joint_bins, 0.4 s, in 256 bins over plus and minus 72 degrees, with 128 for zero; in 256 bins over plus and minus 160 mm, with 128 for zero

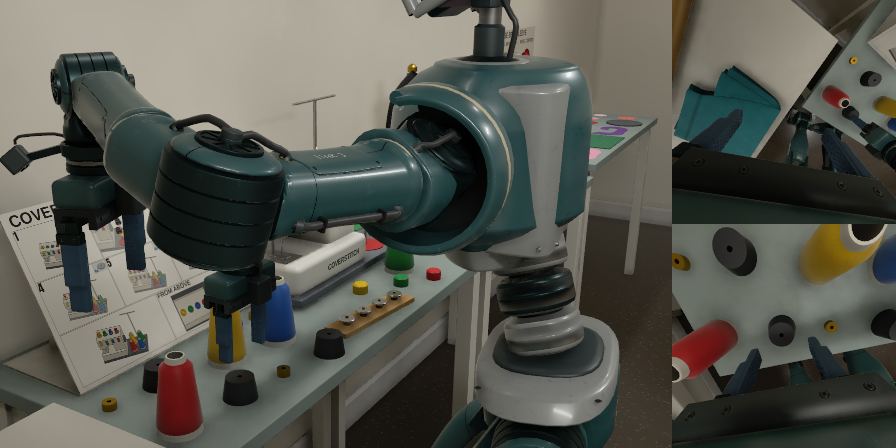R joints 63 3 -84 95 -117 96 -82, 358 71 88, 1 0 -100, -18 -98 0, 66. L joints 129 79 -114 119 -76 99 -131, 356 357 297, 0 -1 -100, 17 -99 1, 110. Torso joints 377. Base. Camera -160 991 599, 35 -89 -30, -93 -37 0

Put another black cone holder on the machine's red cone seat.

128 128 128 128 128 128 128 153 128 128 128 128 128 128 128 255 128 131 137 129
